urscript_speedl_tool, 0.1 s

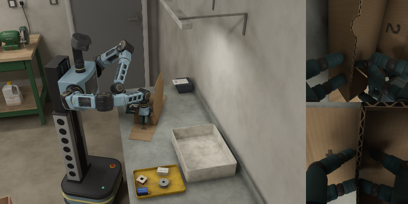R -80 1200 1647, 2 100 0, 19 0 98, 21, tips 19 -11 130, 19 26 129, -19 7 105, -19 -5 105. L -123 1154 1720, 61 79 -4, 79 -61 -6, 34, tips 18 25 110, 19 -25 110, -19 -25 110, -19 25 109. Base. Camera 1222, -1 53 85, 100 2 0

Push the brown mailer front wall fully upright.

speedl(in_tool([0.000, 0.000, 0.000, 0.00, 0.00, 0.00]), a=5) # right
rq_move(255) # right
set_thumb([0.000, 0.000, 0.000]) # right
set_index([0.000, -0.033, -0.004]) # right
set_middle([0.000, 0.000, 0.000]) # right
set_ring([0.000, 0.000, 0.000]) # right
speedl(in_tool([0.000, 0.000, 0.000, 0.00, 0.00, 0.00]), a=5) # left
rq_move(178) # left
set_thumb([0.000, 0.000, 0.000]) # left
set_index([0.000, 0.000, 0.000]) # left
set_middle([0.000, 0.000, 0.000]) # left
set_ring([0.000, 0.000, 0.000]) # left
set_base([0.000, 0.000, 0.00])
